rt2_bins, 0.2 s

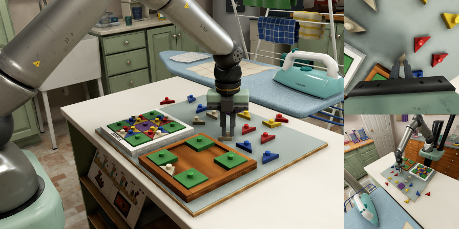R 622 -41 38, 0 0 -100, 69 -72 0, 12. Base. Camera 35 -686 473, 49 78 -40, 83 -56 -7

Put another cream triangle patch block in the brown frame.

0 127 129 136 128 128 128 255 128 128 128
